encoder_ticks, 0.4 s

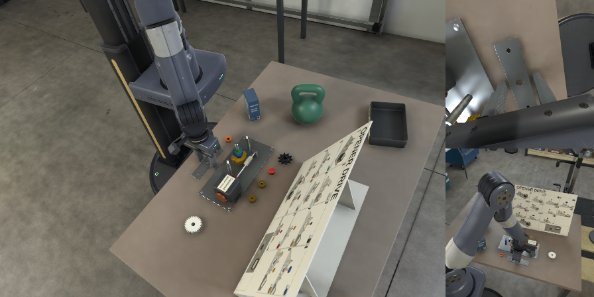R joints 46 44 111 -1 25 -129, 303 -249 749, 0 -1 -100, -99 10 0, 45. Torso joints 451. Base. Camera 754 -677 1541, -42 48 -77, 86 48 -17
2567,2548,3310,2041,2330,579,45,451,0,0,2048

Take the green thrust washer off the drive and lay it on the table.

2565,2527,3312,2041,2349,598,45,451,0,0,2048
